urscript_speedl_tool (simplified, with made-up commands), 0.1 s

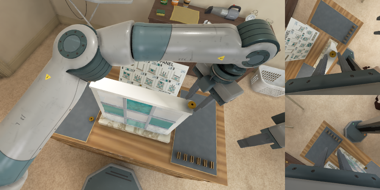R 390 427 82, 0 100 0, -96 0 -26, 39. L 226 423 214, 0 100 0, 43 0 -90, 42. Base. Camera 878, 9 87 48, 100 -10 0

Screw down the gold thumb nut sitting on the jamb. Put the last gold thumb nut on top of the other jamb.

right: speedl(in_tool([-0.127, 0.090, -0.018, 0.00, 0.00, 0.00]), a=5)
right: rq_move(177)
left: speedl(in_tool([-0.161, -0.160, -0.017, 0.00, 0.00, -0.63]), a=5)
left: rq_move(171)
set_base([0.000, 0.000, 0.00])
